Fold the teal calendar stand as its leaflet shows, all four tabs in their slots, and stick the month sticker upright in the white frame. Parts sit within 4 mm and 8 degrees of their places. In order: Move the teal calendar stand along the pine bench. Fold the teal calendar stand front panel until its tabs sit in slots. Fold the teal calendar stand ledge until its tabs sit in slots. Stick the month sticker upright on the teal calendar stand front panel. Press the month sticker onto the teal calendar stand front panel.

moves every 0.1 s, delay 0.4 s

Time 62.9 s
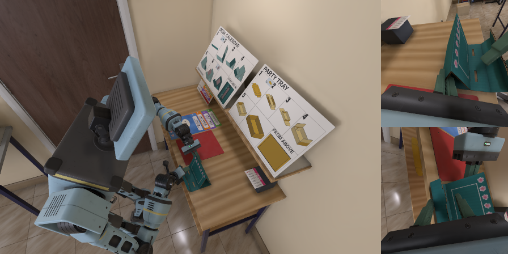C548 R495769399546564562566429525052e444758297 L517768416548560436412534466002e436729505

R504498502501500500497
R509497504501500499500
R512497505501500498500
R512499505501500498490
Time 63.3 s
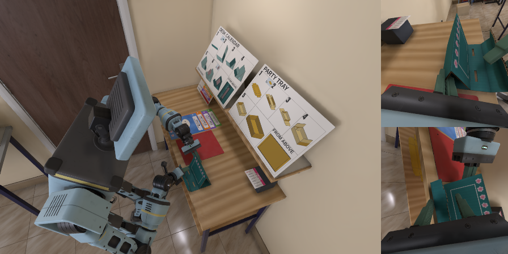C548 R495769399547563562564428525052e444758297 L517768416548560436412534466002e436729505

R511502504500500499500
R511504503499500501492
R508505502498500504500
R504505501498500507500
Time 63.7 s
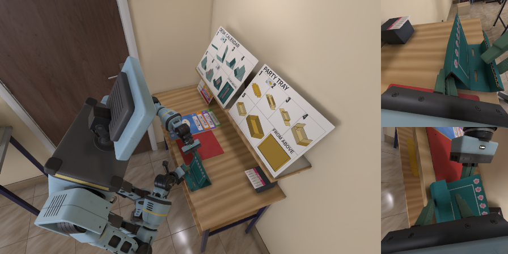C548 R498768400547562562564427525043e445758299 L517768416549560437413535466002e435729505

R502505500496501509500e512493506
R502505499495501511497
R502505499495500512500
R502504499495500512500
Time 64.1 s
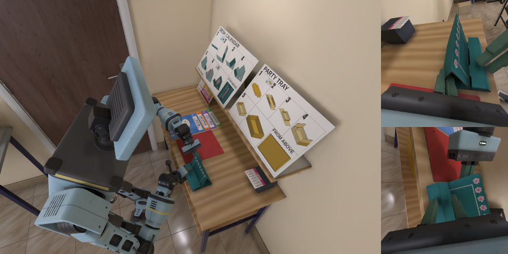C548 R500769402544565562567430526032e448756301 L518768416549560437413535466002e435729505

R502505499494501511500
R503505499495501510500
R503505499495500510500
R502505499495500510500
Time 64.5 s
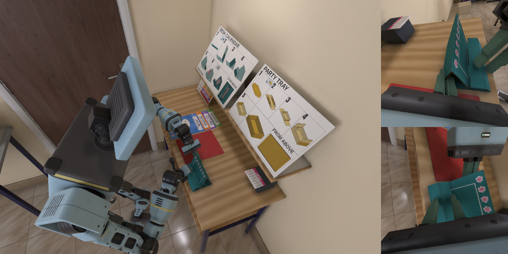C548 R500770402534574559576442529029e452754303 L517768416549560437413535466002e435729505

R502505498495501510500
R501506498495501509497
R501506498495501509500
R500506498495501509500
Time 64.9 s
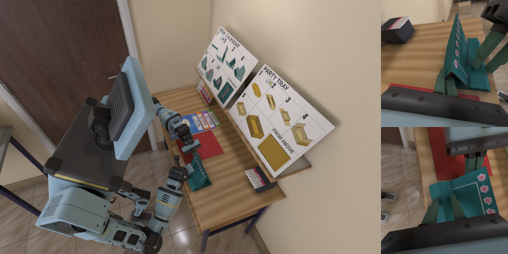C548 R500771402520582553585458533029e458750309 L517768416549560437413535466002e435729505

R500507498495500510500
R499508497495500510500
R498507497497501507500
R497506497498501503500
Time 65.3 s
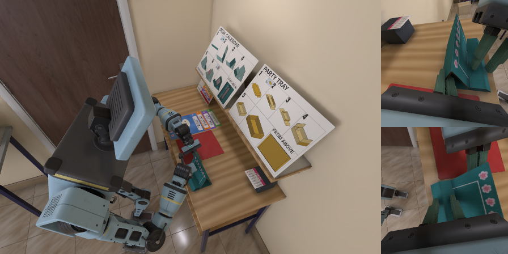C548 R500771402508587548590472534027e460748313 L517768416549560437413535466002e435729505

R498505498499500501497
R499504498
hold
hold
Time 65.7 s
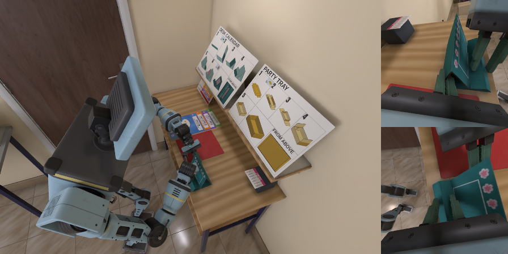C548 R499772401499589545592483535027e462747315 L517768416548560437413535466002e435729505

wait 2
R499503498500500498500e500500495
R498502498501500496500
R496502497501500495500
R495503497501500495496
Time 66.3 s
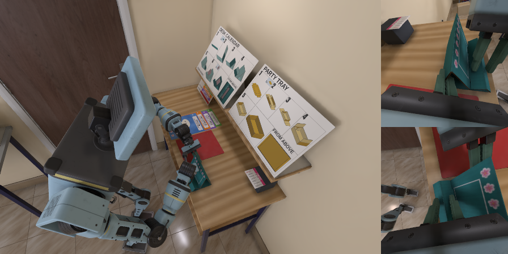C548 R499772401499589545592483535025e461747315 L517768416548560436412535466002e435729505

R496504497501500495500
R497505498501500496500
R497506498501500498500
R497507498500500499495
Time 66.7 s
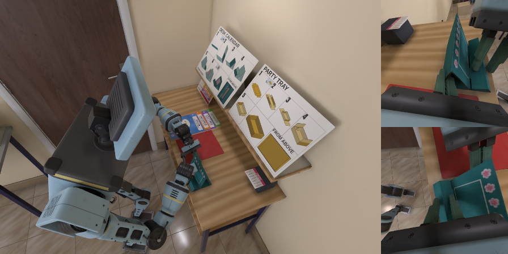C548 R498772401505588547591476535024e460748312 L517768416548560436412535467002e435729505

R497507498500500499500
R498508498499500499500
hold
hold
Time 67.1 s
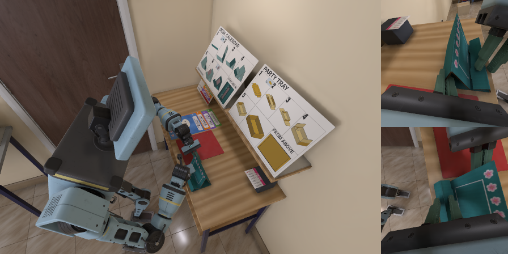C548 R497772400511586550589469534018e458750309 L517768416548560436412535467002e435729505

hold
R497507498
R496507498499500502494
R496506498
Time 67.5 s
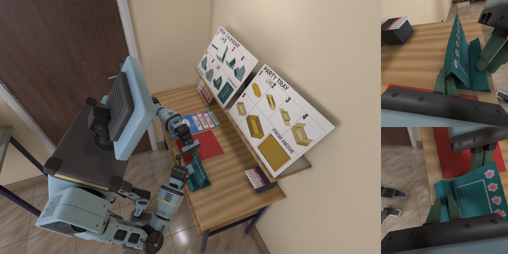C548 R497772400513586550588467534018e457750309 L517768416548560436412535467002e435729505

hold
R498506498
hold
R498506498
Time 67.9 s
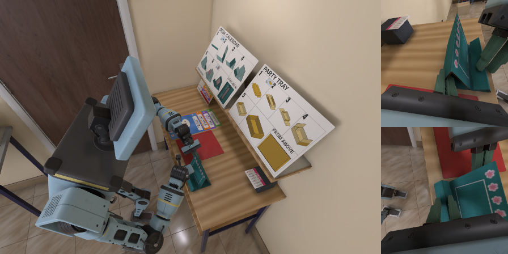C548 R497772400513585550588467534014e457751309 L517768416548560436412535467002e435729505

hold
hold
hold
R498506498498500502496
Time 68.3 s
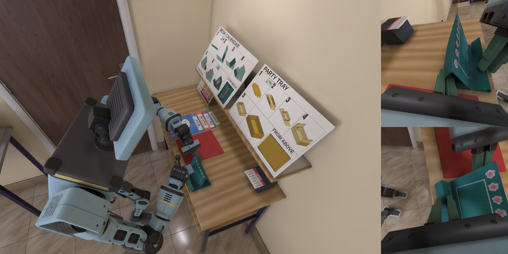C548 R497772400513585550588467534014e457751308 L517768416548560436412535467002e435729505

R498506498498500503504
R498506498498501503500
R499506499498501502508
hold
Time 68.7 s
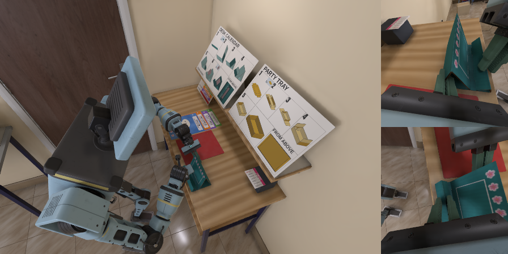C548 R497772400513585550588467534013e457751309 L517768416548560436412535467002e435729505

hold
hold
hold
hold
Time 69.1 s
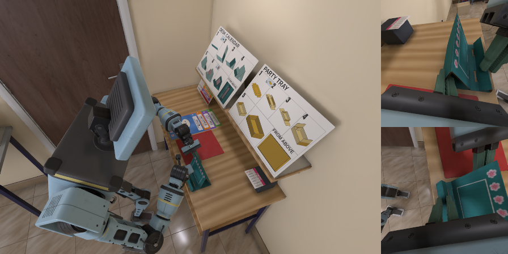C548 R496772400511586549589469534011e457750309 L517768416548560436412535467002e435729505

R501506499497500506500
R502506499495500510500
R503507500495500511500
R503507500495500510500
R503508499496500507500
R503509499497501504500
R503509499498501502500
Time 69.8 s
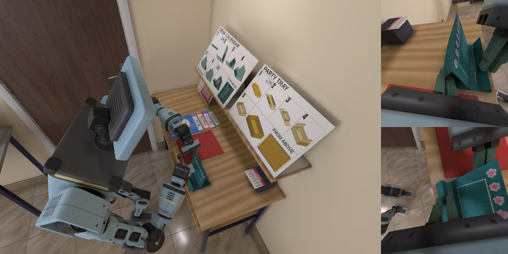C548 R497772400503588547591478535011e460748313 L517768416548560436412534467002e435729505

R503510499
hold
hold
R503507499499501500520
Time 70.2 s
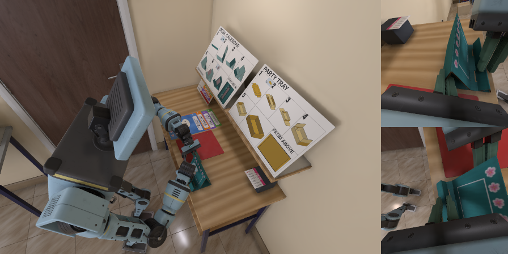C548 R497772401495590544592487536011e462747315 L517768416548560436413535466002e435729505

R502503499
R500492500
R497481499e507493499
R495475498
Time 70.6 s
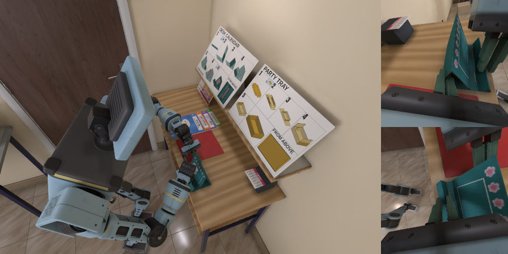C548 R497772401495590543593488536013e462747315 L517768416548560436413535466002e435729505

R495474497
R496483499
hold
R500500500
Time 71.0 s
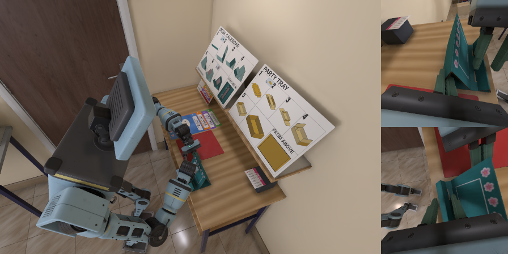C548 R497768400495590543593488535031e464745315 L517768416548560436412535467002e435729505

hold
hold
hold
hold
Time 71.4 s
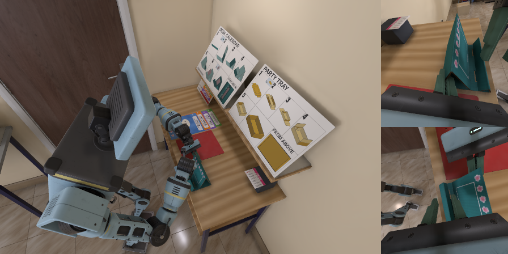C548 R496762400495590543593488535031e465744315 L517768416548560436412534467002e435729505

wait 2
R513487489501501493500
R526474478502502486500 L501500500
R532468472503503483500 L507500502
R532470472503503483500 L514500505
R532473473502503483500 L517500507
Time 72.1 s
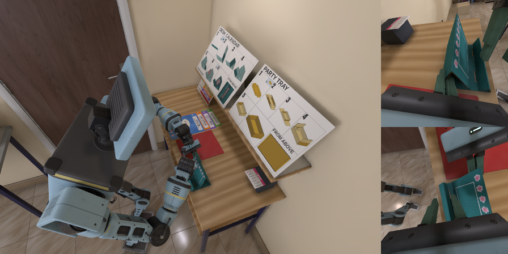C548 R498760398499590543592485535031e465743314 L517768416548560436412534467002e435729505

R532475474502503482503e505491473 L516500507500500500515
R531477474503502482500 L511500505500500500507
R531479474503502482500 L505500502500500500506
R530482474503503482500 L502499500
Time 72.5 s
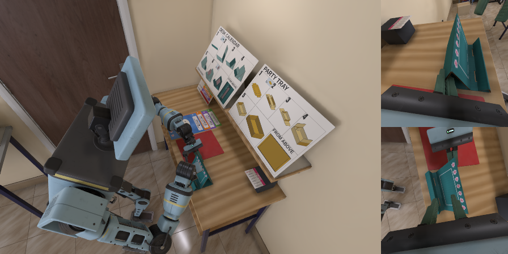C548 R512747386523586546587460530031e468740303 L521768417548560436412534467002e438729504

R529485475503503482500 L501500502
R529488475503503482500 L497500510
R529490475503503482500 L493500518
R528493475503503482500e486504478 L492498520499499502500
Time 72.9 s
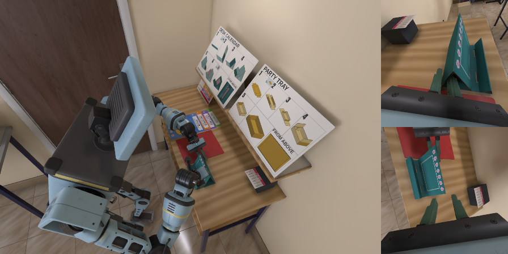C548 R525738375547574547574437525034e468738292 L524768419548560436412534467013e439729504

R528494475503503482500 L493495518497499505503
R528497476503502482500 L494490512493498509500
R527499476503502481500 L495487508491497512500
R526500476503503481500 L496485506490497514500
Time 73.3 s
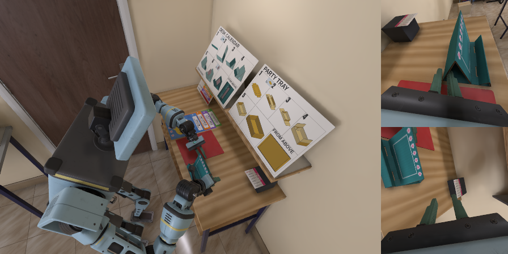C548 R537734363567557547556419519034e463739283 L522767425547560436412533466013e436724508

R524499477503503483500 L496483505489497514505
R515499486502502489500 L496483504489497514500
R506500495 L496484504489497515500
L497483504489496515500
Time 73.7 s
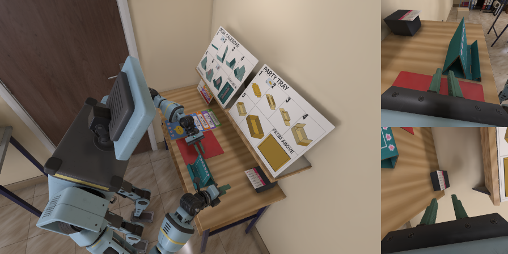C548 R549733353582535546532406514034e455743277 L520762429540560431410514460016e435717511

L497484502489496514504
L497485499489497514500
L497486498488497514500
L498487496488497514500
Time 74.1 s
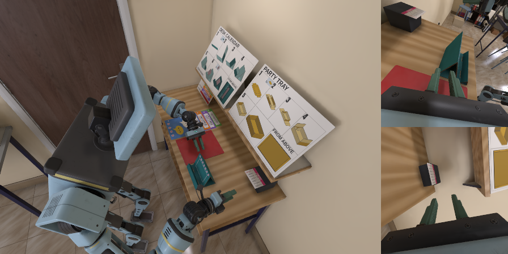C548 R553733349585526545523403512034e453745276 L519756431533556424411491455021e435715512

L498488494489497515503
L499488491489497515500
L499489490489496514500
L499489489489496514500
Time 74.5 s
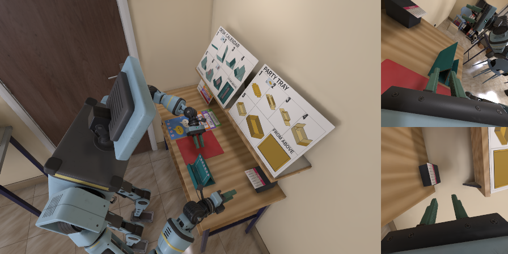C548 R553733349585526545523403512034e453745276 L517749430525547416420462455025e435715512

L499489489489497514503
L499490488489497514500
L499490488489496515500
L499489488489496515500
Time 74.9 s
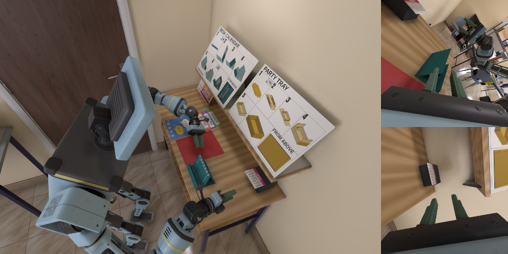C548 R553733349585526545523403512034e453745276 L517744426521538410433438459028e437717511

L500489489489497514504
L500489489489497514500
L500489489489496514500
L500489489489496514500
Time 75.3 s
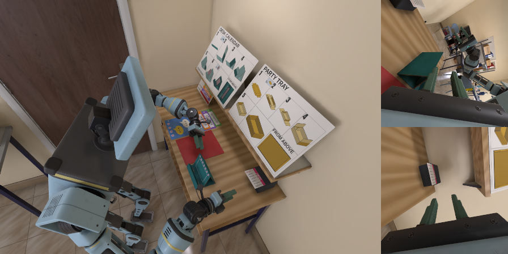C548 R553733349585526545523403512034e453745276 L516739421519527406451419467031e438720509

L500490489489497514503
L500490489489497515500
L500489489489496515500
L500489490489496514500
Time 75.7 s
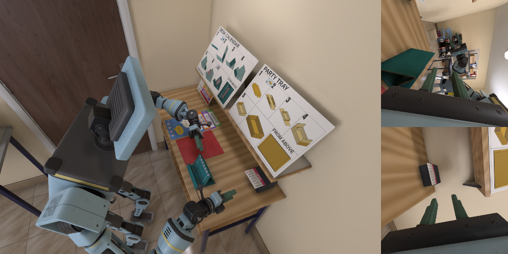C548 R553733349585526545523403512034e453745276 L516734416519515403471407479035e439723507

L500490490489497513500
L501494494493498508500
hold
L500500500
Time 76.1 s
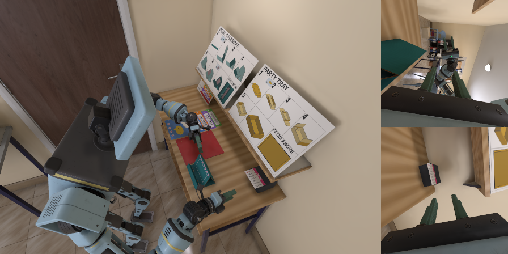C548 R553733349585526545523403512034e453745276 L516730411523504403492400494038e439725506

hold
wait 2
L499499500
L498498500
hold
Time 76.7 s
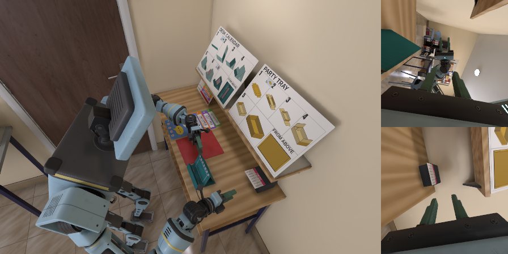C548 R553733349585526545523403512034e453745276 L517728410524500403500400500038e439727505

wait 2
B501499503
B507496514
B515491532
B523486549
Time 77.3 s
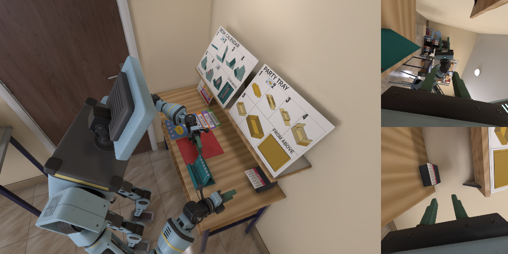C548 R553733349585526545523403512034e453745276 L516728410524500403499400500038e438726505

B529483559
B531482563
R500500500 B529483560
B524485551
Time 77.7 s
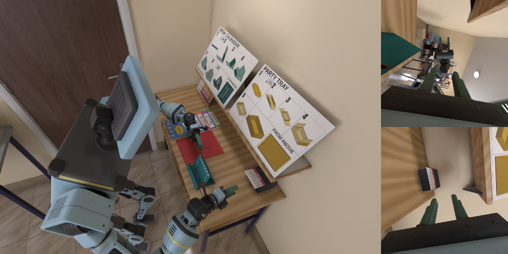C548 R560733359581526552522403514034e466745278 L518728416532500405499400500038e432726505

B516489536
B508495517
hold
hold
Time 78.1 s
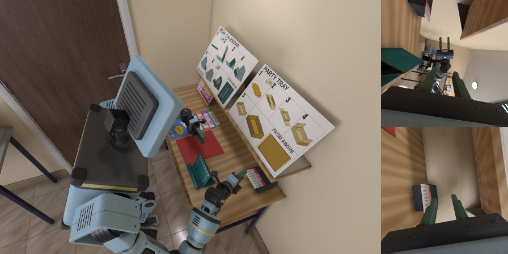C548 R572733380571526565519404518034e494745284 L521728429548500412500400500038e421726502

hold
hold
hold
hold
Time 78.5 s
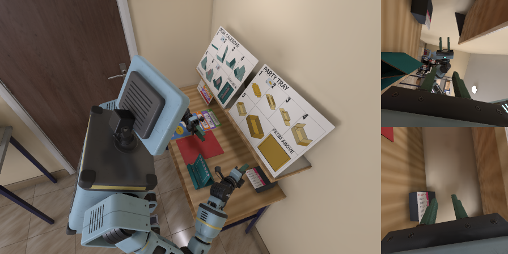C548 R574733384569526567519403518034e499745285 L521728431551500414499400500038e419726501

R502512501502500498500
R504524502504500496500
R505531502505500495500
R505529502506500495497
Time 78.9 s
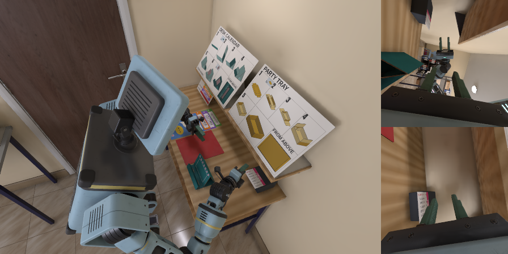C548 R574733383569526567519403518034e498745285 L521728431551500414499400500038e419726501

R505530503506500495500
R505529503505500495500
R505526503504500495500
R506522503504501496500
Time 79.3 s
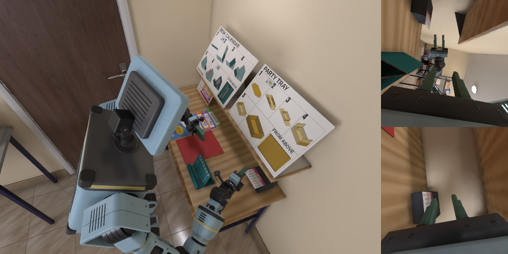C548 R576744384571517569512401512031e491751287 L521728431551500414499400500038e419726501

R507517506503501497500
R508511508502500498495
R510506508
R510503509500500500492
